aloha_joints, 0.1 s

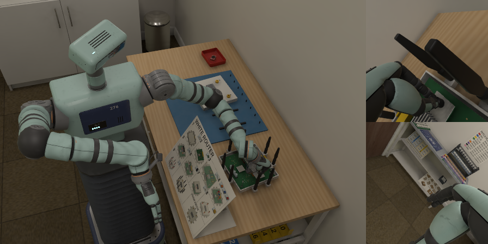R joints 124 33 -101 99 -120 77 -105, 476 41 349, 0 0 -100, 100 0 0, 81, tips 13 -10 103, 18 89 104, 3 90 105. L joints -5 57 0 94 48 -94 111, 348 597 54, 0 -1 -100, -25 -97 1, 0, tips 13 -34 104, 14 -43 105, 5 -37 62. Torso joints 321. Base. Camera 1029 -122 1405, -61 28 -74, 40 92 2
[-0.079, 0.991, 0.002, 1.645, 0.841, -1.641, 1.940, 0.00, 0.013, -0.034, 0.104, 0.014, -0.043, 0.105, 0.005, -0.037, 0.062, 2.161, 0.568, -1.765, 1.730, -2.096, 1.342, -1.835, 1.00, 0.013, -0.010, 0.103, 0.018, 0.089, 0.104, 0.003, 0.090, 0.105, 0.321, 0.000, 0.000, 0.000]

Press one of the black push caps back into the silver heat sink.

[-0.074, 0.982, -0.013, 1.620, 0.821, -1.613, 1.930, 0.01, 0.014, -0.042, 0.102, 0.015, -0.035, 0.102, 0.005, -0.037, 0.059, 2.160, 0.560, -1.765, 1.719, -2.093, 1.343, -1.841, 1.00, 0.013, -0.010, 0.103, 0.018, 0.089, 0.104, 0.003, 0.090, 0.105, 0.321, 0.000, 0.000, 0.000]
